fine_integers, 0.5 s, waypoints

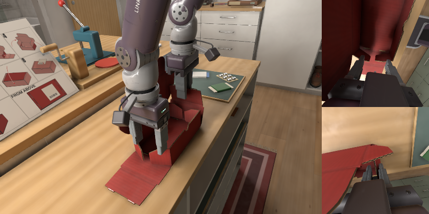R 453 -79 110, 1 -3 -100, -1 -100 3, 22. L 450 115 69, 1 -1 -100, -100 3 -1, 62. Base. Camera 206 411 407, 48 -70 -53, -85 -52 -7
45307,-7929,11011,31087,-115,138,2213,45011,11524,6869,21915,-22509,121,6202,0,0,0

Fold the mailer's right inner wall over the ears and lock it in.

45118,-16484,10740,33399,-310,132,6,45091,11526,6044,21991,-22578,163,6183,-9,1,-1
